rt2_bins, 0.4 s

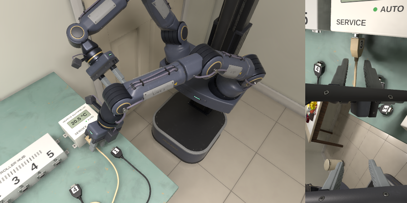R 539 -106 990, -1 81 -58, 50 -50 -71, 48. L 722 -41 899, 41 -15 -90, -91 5 -42, 29. Camera 845 279 1556, -48 -36 -80, -64 77 3

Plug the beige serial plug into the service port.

0 128 128 128 128 128 128 145 107 135 174 128 128 128 188
